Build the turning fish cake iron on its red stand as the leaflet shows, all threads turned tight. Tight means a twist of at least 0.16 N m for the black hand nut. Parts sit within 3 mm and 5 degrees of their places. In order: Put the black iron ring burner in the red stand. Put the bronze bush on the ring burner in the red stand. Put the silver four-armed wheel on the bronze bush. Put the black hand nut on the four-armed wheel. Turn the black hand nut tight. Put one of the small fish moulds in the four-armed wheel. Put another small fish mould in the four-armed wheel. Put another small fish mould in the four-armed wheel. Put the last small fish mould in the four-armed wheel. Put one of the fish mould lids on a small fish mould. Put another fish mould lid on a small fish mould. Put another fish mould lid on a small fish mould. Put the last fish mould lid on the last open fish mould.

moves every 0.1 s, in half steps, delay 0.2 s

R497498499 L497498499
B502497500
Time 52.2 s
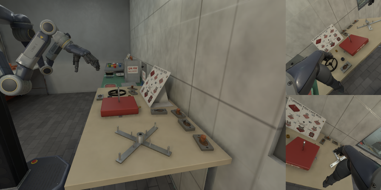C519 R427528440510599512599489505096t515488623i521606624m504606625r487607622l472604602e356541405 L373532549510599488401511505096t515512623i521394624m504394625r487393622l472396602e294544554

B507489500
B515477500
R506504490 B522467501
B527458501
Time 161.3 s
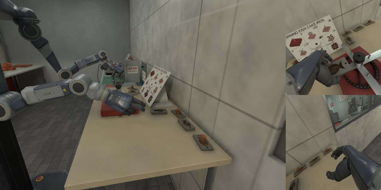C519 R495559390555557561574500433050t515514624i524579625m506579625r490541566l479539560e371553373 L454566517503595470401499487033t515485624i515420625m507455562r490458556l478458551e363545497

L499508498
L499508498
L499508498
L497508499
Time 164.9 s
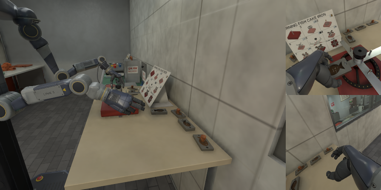C519 R494559393553557562576500435050t515514624i524579625m506580625r490541566l479539560e371553373 L452573517506593465402499480047t515496624i515411625m507456573r490460563l478461556e359548494

R470498595500478500500 L473436532500470500500r500500502l500500502
R468498598500478500500 L470440536501466502500
R468498596500478500500 L470442536501466502500
R470498587500478500500 L469442534500468500500e500496512
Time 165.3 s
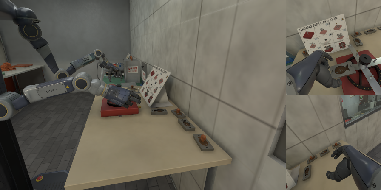C519 R488559412544558569584500446050t515514624i524579625m506580625r490541566l479539560e369553373 L448560523513593467407499462047t515496624i515411625m507456574r490460566l478461559e359548494

R478498569502484499500 L471444533500468500500
R484500544502490499500 L472444535501468502500
R490500522501494502500 L473446532501468502500
R496498505 L475452529501472502500
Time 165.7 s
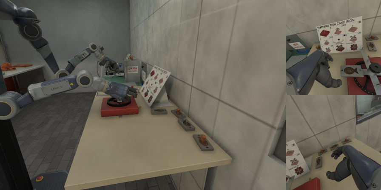C519 R483559429534557574591500458050t515514624i524579625m506580625r490541566l479539560e370553374 L442548532521594471420499440047t515496624i515411625m507456574r490460566l478461559e358547496

L480464521502478499500
L485476514500486500500
L491486505500494500500
hold
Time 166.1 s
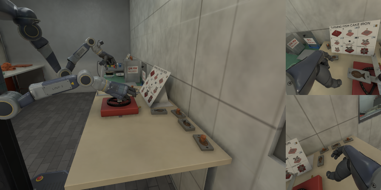C519 R482559431532558575592501460050t515514624i524579625m506580625r490541566l479539560e370553375 L438539538526594476433500426047t515496624i515411625m507456574r490460566l478461559e361546498

hold
L499500498
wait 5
B501500497
B502499489
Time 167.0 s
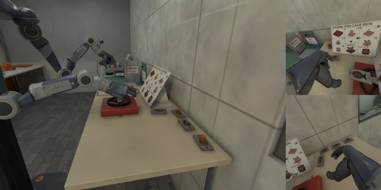C519 R482559431532557575592501460050t515514624i524579625m506580625r490541566l479539560e370553375 L437538538526594477434500425047t515496624i515411625m507456574r490460566l478461559e361545499

B504497478
R500500496 B507495466
B510493455
B511492446
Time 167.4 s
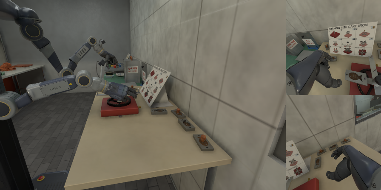C519 R483559424536558573590501456050t515514624i524579625m506580625r490541566l479539560e370553373 L444538533525594475431499428047t515496624i515411625m507456574r490460566l478461559e365545497

B512491438
B514490432
B515489427
B515488424
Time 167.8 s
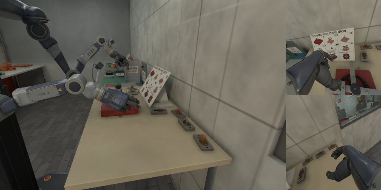C519 R488559393548558566581501441050t515514624i524579625m506580625r490541566l479539560e367553364 L468539508520594472419499441047t515496624i515411625m507456574r490460566l478461559e382545487

B515488423
B515488424
B515489427
B514490431
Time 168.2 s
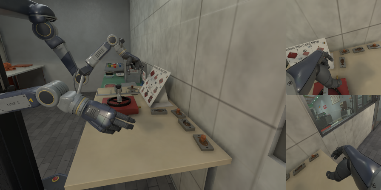C519 R485559353562557553565501424050t515514624i524579625m506580625r490541566l479539560e361553352 L492538469513594468408499461047t515496624i515411625m507456574r490460566l478461559e404545469

B512491438
B511492446
B509494456
B507495466
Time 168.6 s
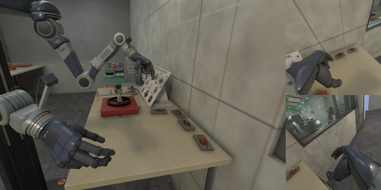C519 R475559319571557540548501412050t515514624i524579625m506580625r490541566l479539560e353553343 L505538431506594466402499480047t515496624i515411625m507456574r490460566l478461559e419545448

B505496477
B502498489
hold
hold
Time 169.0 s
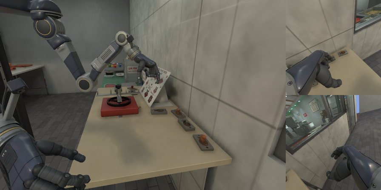C519 R469559304575557533540501408050t515514624i524579625m506580625r490541566l479539560e349553339 L509538413503594466401500490047t515496624i515411625m507456574r490460566l478461559e426545436

hold
hold
hold
hold
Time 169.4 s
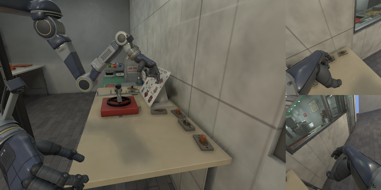C519 R468559305575557533540501408050t515514624i524579625m506580625r490541566l479539560e348553339 L508538414503594465401500489047t515496624i515411625m507456574r490460566l478461559e426545436

hold
hold
L499506510497494499500t500501500i500498500
L500516519495486499500
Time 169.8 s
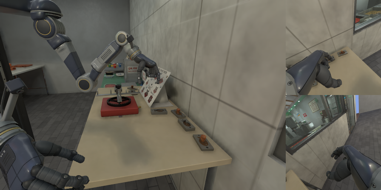C519 R469559304575557533540501408050t515514624i524579625m506580625r490541566l479539560e348553339 L509538413503594465401500490047t515496624i515411625m507456574r490460566l478461559e426545436

L499526531492478498500t500501500
L500534539489472497500
L501538546488468495500
L501540546488466495500
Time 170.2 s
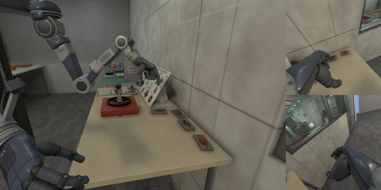C519 R469559304575557533540501408050t515514624i524579625m506580625r490541566l479539560e348553339 L509543418509592462403500477049t515497624i515409625m507456574r490460566l478461559e422547436

L501542546488464495500
L501542546490466494500
L501542546491466493500
L501542546490464492500
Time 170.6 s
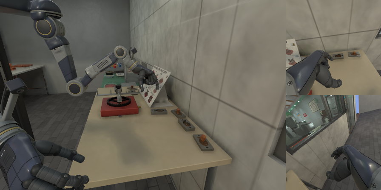C519 R468559304575557533540501408050t515514624i524579625m506580625r490541566l479539560e348553339 L511552428522588457412499453049t515497624i515409625m507456574r490460566l478461559e412551435

L501542546491464493500
L501544546495464496500
L501544546499464498500
L502542547502464499500
